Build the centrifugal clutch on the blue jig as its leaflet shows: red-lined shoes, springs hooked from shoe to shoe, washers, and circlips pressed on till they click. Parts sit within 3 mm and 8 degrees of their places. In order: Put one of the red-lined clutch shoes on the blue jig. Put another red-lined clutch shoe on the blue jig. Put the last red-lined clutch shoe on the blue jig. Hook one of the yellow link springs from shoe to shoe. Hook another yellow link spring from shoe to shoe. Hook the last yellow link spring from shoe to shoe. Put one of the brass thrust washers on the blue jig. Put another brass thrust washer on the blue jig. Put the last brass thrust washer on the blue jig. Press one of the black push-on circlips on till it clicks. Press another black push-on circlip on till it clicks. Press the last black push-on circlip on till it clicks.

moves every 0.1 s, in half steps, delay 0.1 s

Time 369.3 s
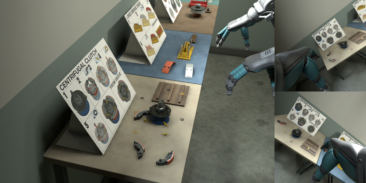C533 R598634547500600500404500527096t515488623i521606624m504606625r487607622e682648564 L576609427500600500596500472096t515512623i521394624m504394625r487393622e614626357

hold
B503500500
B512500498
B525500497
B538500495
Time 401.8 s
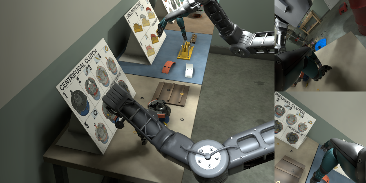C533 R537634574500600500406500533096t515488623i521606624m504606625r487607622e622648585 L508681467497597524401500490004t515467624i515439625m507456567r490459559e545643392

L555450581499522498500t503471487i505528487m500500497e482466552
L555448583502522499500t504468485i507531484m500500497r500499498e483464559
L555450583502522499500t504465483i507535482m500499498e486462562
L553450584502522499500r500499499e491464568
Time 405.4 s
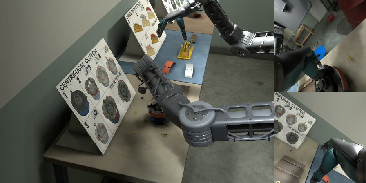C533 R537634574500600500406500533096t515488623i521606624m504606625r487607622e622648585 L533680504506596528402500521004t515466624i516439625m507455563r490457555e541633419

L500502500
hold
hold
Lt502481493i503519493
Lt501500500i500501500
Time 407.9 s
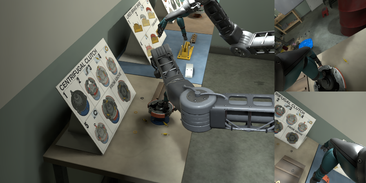C533 R537634574500600500406500533096t515488623i521606624m504606625r487607622e622648586 L533678505475597504405474517011t516471624i515434625m507456566r490458559e541625425

L499462503497500482500
L498472501496500484500i500498500m500500502r500501503
Lt499500500i499497501r500501505
Li499497501r500501505
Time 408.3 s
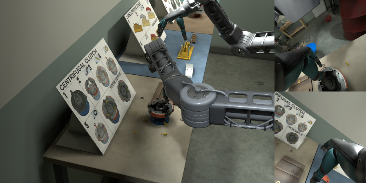C533 R537634574500600500406500533096t515488623i521606624m504606625r487607622e622648585 L533672505486599502402486517009t516471624i516438625m507456567r490459561e541623428

L500500500m499500502r500500504
Lr500500502
Lt500501500i500498500
Lt500510502i499488502m500500502
Lt500524502i499473501m500500502
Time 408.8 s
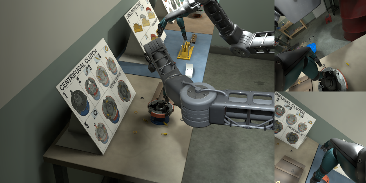C533 R537634574500600500406500533096t515488623i521606624m504606625r487607622e622648586 L533672505486599502402486517010t515471624i515435626m506456569r490459565e541623428

Lt500532500i499465498m500500502
Lt500531497i501472496m500500502r500500501
Lm500500503
hold
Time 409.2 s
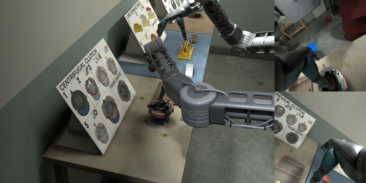C533 R537634574500600500406500533096t515488623i521606624m504606625r487607622e622648585 L533672505486599502402486517059t515503625i514400625m506457572r490460566e541623428

hold
hold
hold
L492498481504498494500t500489502i500516500
L484498461509498490500t500489501i500518497
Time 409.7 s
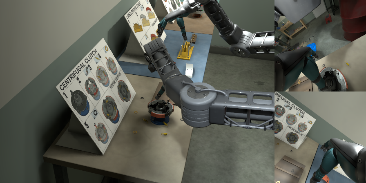C533 R537634574500600500406500533096t515488623i521606624m504606625r487607622e622648585 L533672505486599502402486517071t515512623i515395624m506457574r490459566e541623428

L474498437513496484500t500487500i500516493
L472504425516496481500t500490496i501514484e488516418
L471524430514496481500t500489490i501511487
L477548444511498485500t501488483i501508491
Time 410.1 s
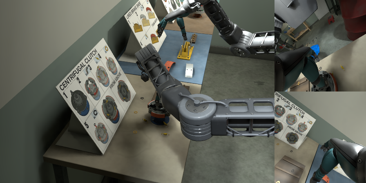C533 R537634574500600500406500533096t515488623i521606624m504606625r487607622e622648585 L529671494496599510401494514044t515497624i516418616m506457574r490459566e539626415

L489564468t501490486i500502498
L496570484t500493496i500503499
L498560496500500500500t499493502i501509497m500500498r500500498
L500546500t500497498i500501500m500499500r500501500
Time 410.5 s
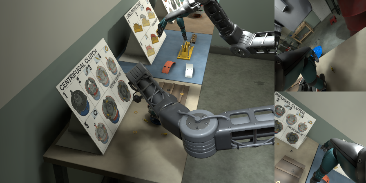C533 R537634574500600500406500533096t515488623i521606624m504606625r487607622e622648585 L526683487502599516401500513027t516483608i516425607m506457574r490459566e540633408

L500524500t500501496m500500501
L500510500m500500501r500500501
Lt500499499i500501500
Lt501499500i500499500
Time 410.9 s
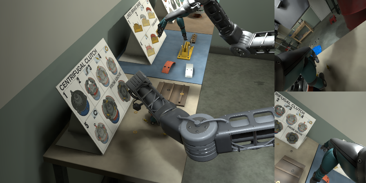C533 R537634574500600500406500533096t515488623i521606624m504606625r487607622e622648585 L526689487502599516401500513025t516482606i517427607m506456574r490460566e541636408

L499500498
L500512489
L501524480500502500500
L502528478e501504482
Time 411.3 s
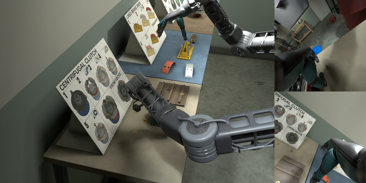C533 R537634574500600500406500533096t515488623i521606624m504606625r487607622e622648585 L526691485502599516401500513024t517481606i517426607m506456574r490460566e541636407

L500526485t499500500
L500522494
L499518498
L500514500
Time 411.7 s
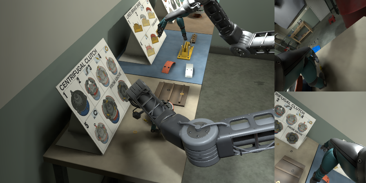C533 R537634574500600500406500533096t515488623i521606624m504606625r487607622e622648585 L526696483502599516401500513024t516480606i517426607m506456574r490460566e541637405

L500510500
hold
hold
L500500500
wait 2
L500502500
hold
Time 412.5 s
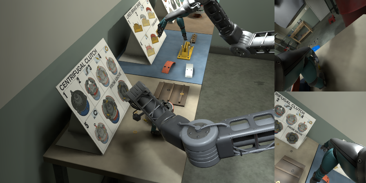C533 R537634574500600500406500533096t515488623i521606624m504606625r487607622e622648585 L526698483502599516401500513024t516480606i517426607m506456574r490460566e542638405

L501504502
hold
L500504500
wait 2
L500498500i499500502
L500496500
